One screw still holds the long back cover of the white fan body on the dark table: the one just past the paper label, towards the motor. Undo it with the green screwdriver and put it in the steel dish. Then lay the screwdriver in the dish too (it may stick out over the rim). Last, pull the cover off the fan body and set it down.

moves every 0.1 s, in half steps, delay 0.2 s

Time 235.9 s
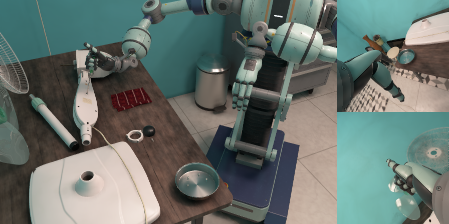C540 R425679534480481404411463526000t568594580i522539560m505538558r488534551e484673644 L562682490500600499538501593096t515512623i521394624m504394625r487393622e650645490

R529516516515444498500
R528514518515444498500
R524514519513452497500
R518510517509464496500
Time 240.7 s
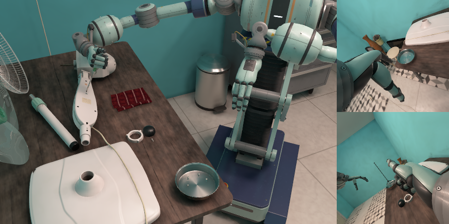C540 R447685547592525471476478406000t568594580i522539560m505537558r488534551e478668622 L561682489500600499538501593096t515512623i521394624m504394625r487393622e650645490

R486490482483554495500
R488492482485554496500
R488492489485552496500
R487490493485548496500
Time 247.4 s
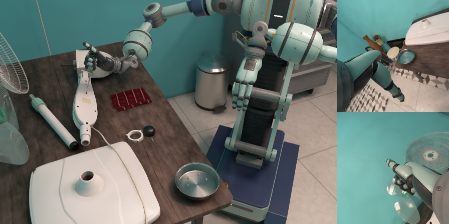C540 R424678534474479406413464533000t568594580i522539560m505538558r488534551e485675644 L562682490500600499538501593096t515512623i521394624m504394625r487393622e650645490

R529514516515444498500e490462489
R528514518515444498500e498492493
R524512519513452497500e502524501
R519510515509462496500
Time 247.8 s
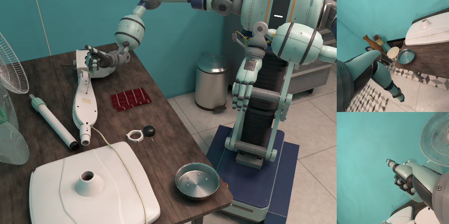C540 R431681533514492401409461490000t568594580i522539560m505538558r488534551e480653644 L562682490500600499538501593096t515512623i521394624m504394625r487393622e650644490

R513508514505476497500
R509506513503490497500
hold
R506506510
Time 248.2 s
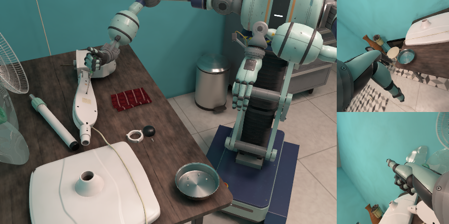C540 R436682535540500408415462463000t568594580i522539560m505538558r488534551e480652643 L562682490500600499538501593096t515512623i521394624m504394625r487393622e650644490

hold
hold
R510506515501486496500
R516508519505472497500
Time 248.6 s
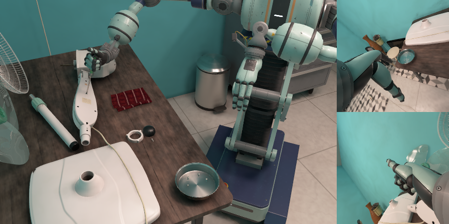C540 R436683535541501409416463462000t568594580i522539560m505538558r488534551e480652643 L562682490500600499538501593096t515512623i521394624m504394625r487393622e650644490

R518510519507468498500
R518510519509470498500
R514510518505480497500
hold
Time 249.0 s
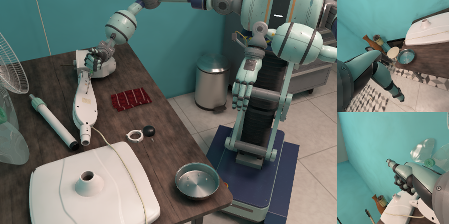C540 R438683536554505416422464448000t568594580i522539560m505538558r488534551e480655643 L562682490500600499538501593096t515512623i521394624m504394625r487393622e650644490

hold
R506506510499498498500
hold
hold
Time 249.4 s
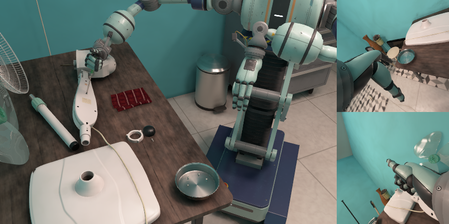C540 R440684537561508421427466441000t568594580i522539560m505538558r488534551e480657643 L562682490500600499538501593096t515512623i521394624m504394625r487393622e650644490

R510508515503486497500
R513508520507474498500
R513510520507468498500
R513510520509470498500
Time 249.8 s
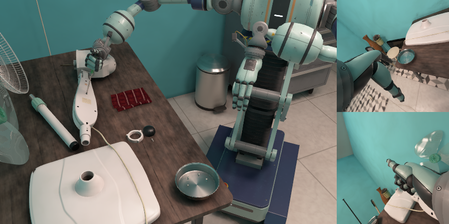C540 R440684538564509423430466437000t568594580i522539560m505538558r488534551e480658643 L562682490500600499538501593096t515512623i521394624m504394625r487393622e650644490

R512510516507480498500
R508508510
hold
hold
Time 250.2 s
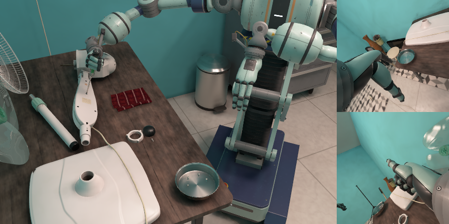C540 R443685541577514437443470424000t568594580i522539560m505538558r488534551e480663639 L562682490500600499538501593096t515512623i521394624m504394625r487393622e650644490

R507508514502486499500
R511510520507472498500
R515512521511466499500
R518512519510468501500
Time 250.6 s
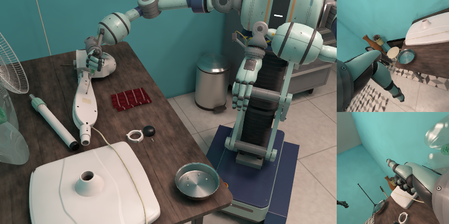C540 R443685541579515441446470421000t568594580i522539560m505538558r488534551e480665637 L562682490500600499538501593096t515512623i521394624m504394625r487393622e650644490

R513510514506478500500
R508508510
hold
hold
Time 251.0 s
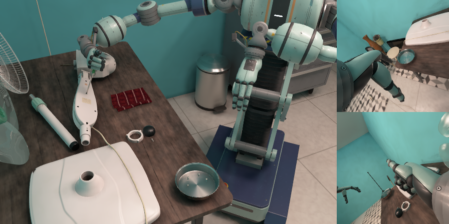C540 R445687545589520459464475410000t568594580i522539560m505538558r488534551e479669629 L562682489500600499538501593096t515512623i521394624m504394625r487393622e650644490

R513512514504486501500
R522518520509472506500
R525520523510466509500
R523518523510468509500
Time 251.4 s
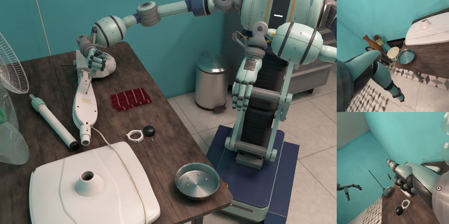C540 R446687546590522463469476408000t568594580i522539560m505538558r488534551e479669627 L562682490500600499538501593096t515512623i521394624m504394625r487393622e650644490

R518512517507478504500
hold
hold
R509506506
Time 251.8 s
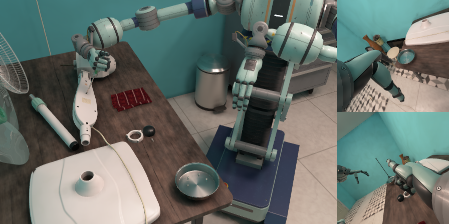C540 R449690550593532484489481402000t568594580i522539560m505538558r488534551e478669617 L562682490500600499538501593096t515512623i521394624m504394625r487393622e650644490

hold
hold
R505496505
R502488507
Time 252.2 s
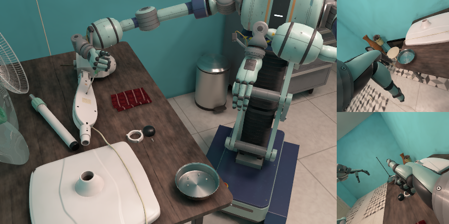C540 R449690550594532484490481402000t568594580i522539560m505538558r488534551e478669616 L562682490500600499538501593096t515512623i521394624m504394625r487393622e650644490

R505484505499500496500
R510480503497506497500
R498472491490528491500
R485468479484550483500e501492575
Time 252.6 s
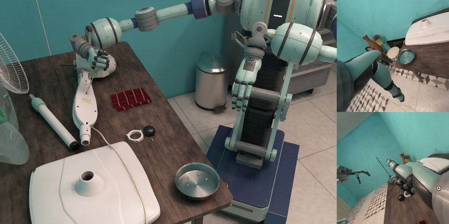C540 R448689550594530484490482402000t568594580i522539560m505538558r488534551e478669615 L561682489500600499538501593096t515512623i521394624m504394625r487393622e650644490

R479476478479558484500e504478580
R482486481482556491500
R486492482483554495500
R488492482482554497500
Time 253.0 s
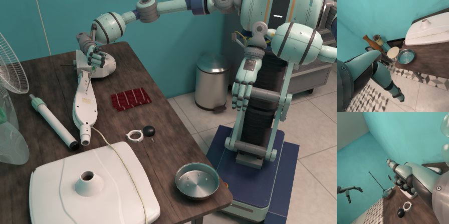C540 R445683544587518455460474412000t568594580i522539560m505537557r488534551e479664633 L561682490500600499538501593096t515512623i521394624m504394625r487393622e650645490

R488492489485552496500
R487490493485548496500
R485490494484546498500
R484492492484548498500
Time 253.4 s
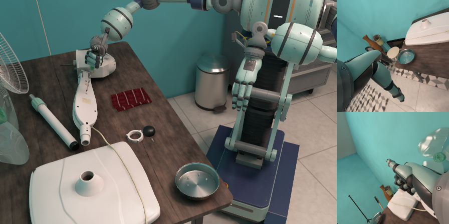C540 R440681538563508423429466438000t568594580i522539560m505537557r488534551e480653643 L561682489500600499538501593096t515512623i521394624m504394625r487393622e650645490

R482492491484548498500
R479490494484552498500
R478488498482554497500
R475490500482554497500
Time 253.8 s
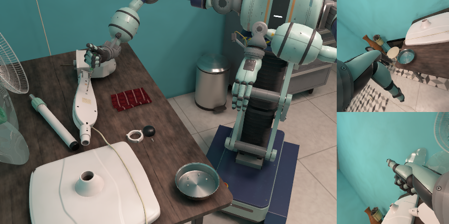C540 R434679535533496406412462471000t568594580i522539560m505537557r488534551e480648644 L561682489500600499538501593096t515512623i521394624m504394625r487393622e650645490

R472488503480560497500
R464486511476576498500e504616468
R460486518472590497500
R456490532469600494500
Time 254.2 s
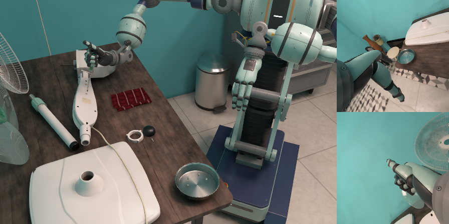C540 R427676534491483402408464515000t568594580i522539560m505537557r488534551e480654643 L561682490500600499538501593096t515512623i521394624m504394625r487393622e650645490

R459486539464606495500
R467490545466606495500
R480494546469602494500e538580322
R491494543472586495500
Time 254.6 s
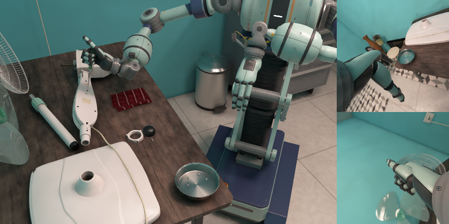C540 R415673541430465438442478578000t568594580i522539560m505537557r488534551e484683629 L561682490500600499538501593096t515512623i521394624m504394625r487393622e650645490

R500492539476570498500e535512352
R502496540480564499500e540498355
R505500536482558497500e539480359
R507502529486548498500e531458376
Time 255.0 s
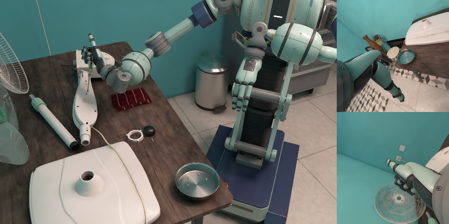C540 R411672552407462500501498600000t568594580i522539560m505537557r488534551e490694601 L561682489500600499538501593096t515512623i521394624m504394625r487393622e650645490

R510502525488540497500e520440392
R510502523490528497500
R508502517494514498500
R505502512
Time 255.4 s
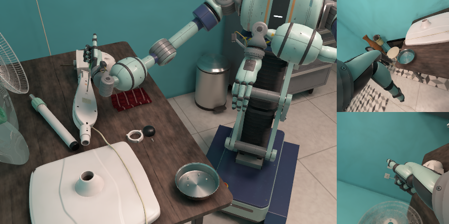C540 R411673559414466539538509592000t568594580i522539560m505537557r488534551e495689580 L561682489500600499538501593096t515512623i521394624m504394625r487393622e650645490

R506502510
R506500510
hold
hold
